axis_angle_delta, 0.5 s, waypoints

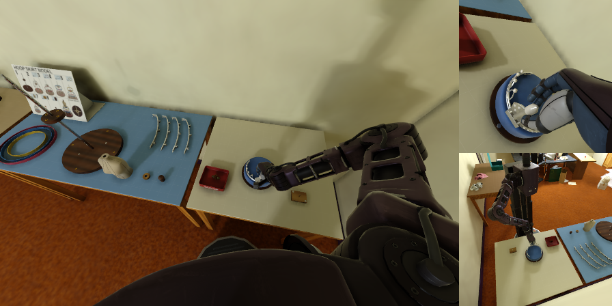R 398 -205 113, -1 0 -100, 100 -1 -1, 20, tips 13 23 105, 20 56 106, 5 56 105, -9 34 53, -18 34 48. Base. Head -10 56. Camera 121 -16 754, 55 -9 -83, -17 -99 0

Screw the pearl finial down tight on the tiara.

position: 0.0 0.1 0.1; rotation: 0.00 -0.01 1.00 64.1; gripper: 2.0; thumb: 0.0 0.0 0.0; index: 0.0 -0.1 0.0; middle: 0.1 0.0 0.0; ring: 0.0 0.0 0.2; little: 0.0 0.0 0.2
base: 0.0 0.1 0.0
head: 0.0 -0.1
